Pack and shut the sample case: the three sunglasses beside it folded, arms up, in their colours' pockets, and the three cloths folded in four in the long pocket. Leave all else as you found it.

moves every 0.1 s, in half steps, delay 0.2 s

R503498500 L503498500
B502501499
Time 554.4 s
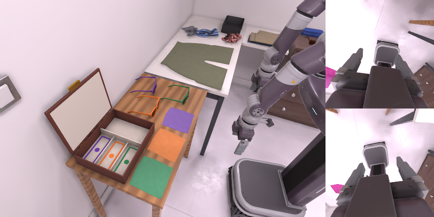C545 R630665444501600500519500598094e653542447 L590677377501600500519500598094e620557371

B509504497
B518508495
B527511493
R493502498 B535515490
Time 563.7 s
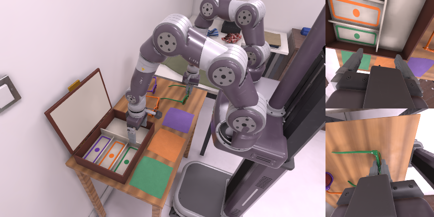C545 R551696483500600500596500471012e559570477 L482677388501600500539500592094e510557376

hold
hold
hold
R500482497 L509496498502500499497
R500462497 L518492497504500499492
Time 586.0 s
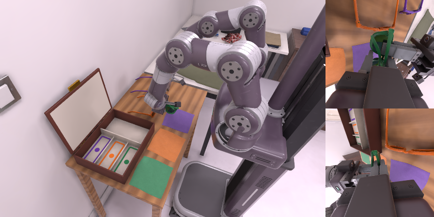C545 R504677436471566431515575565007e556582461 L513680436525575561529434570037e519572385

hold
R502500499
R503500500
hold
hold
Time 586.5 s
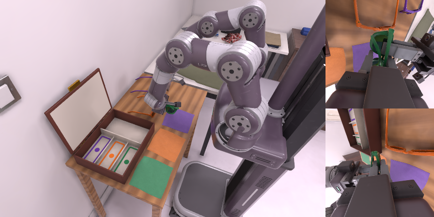C545 R504678436471566431515575565011e556582461 L513680436525575561529434570037e519572385

R503496500
R505492506
R507484512e495482514 Le502500499
R512480519
R512476523
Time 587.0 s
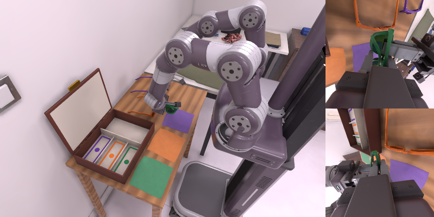C545 R504677437471566431515575565011e556582462 L513680436525575561529434569037e519572385

R512476523
R509480516 L502498499
hold
R502498499
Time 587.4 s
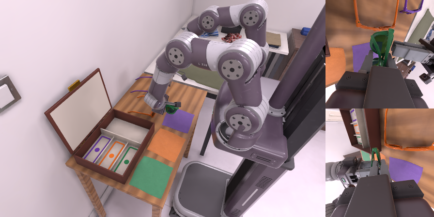C545 R506673442471566431515575565011e557577464 L513680436525575561529434570037e519572385

hold
hold
hold
hold
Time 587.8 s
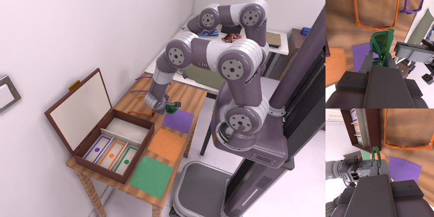C545 R507672443471566431515575565011e557576465 L513680436525575561529434570037e519572385

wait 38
R501498502502506496504 L496496491498506504500
R502498506502512493503 L490492480498512507500
R503496510504518489500 L484488469496520511500
R504496515508524487504 L480484463494526512500
R502496516508528484500 L477484460494530515500
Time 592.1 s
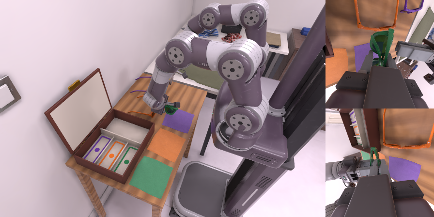C545 R507672443470567432519574565011e557575465 L512679434526577559533436569037e519571384

R502498516508528484500 L478486457494530515500
R500498517508528484500 L478486457494530515500
R502500516508528484504 L476488458494530515500
R501500514507528482500 L474490459494530515500
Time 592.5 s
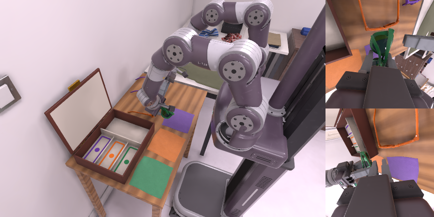C545 R507671447466574442539567563015e559570463 L507676426529581550552443563037e517568381

R501498512507526482500 L475494456494530515500
R500498510508526484500 L474496455494530515500
R499500508508528484503 L472498453492530516500
R498502507508528484500 L470500453492530516500
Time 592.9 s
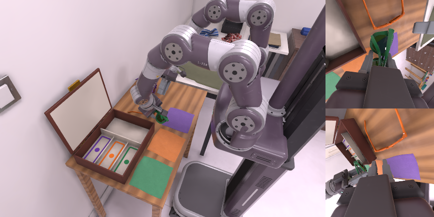C545 R507672450465581453559558556019e560566461 L502675417530586540570451552037e515565377

R499502506508528484500 L468502451494530515500
R499504506508528484500 L470502450494530515500
R498504504508528484500 L470500450494530515500
R498506504508526484500 L467500450492530516500
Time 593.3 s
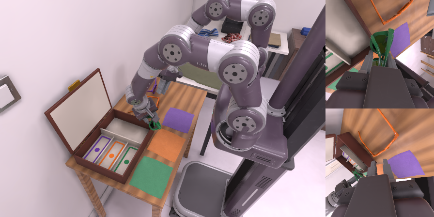C545 R506672452467588465575547546022e559563458 L496675407529591530584461537037e513564375

R499508506508526484503 L467502450492530516500
R499512506508528484500 L467504450494530515500
R499514506508528484503 L467504450494530515500
R500514503507528482500 L467502450492530516500
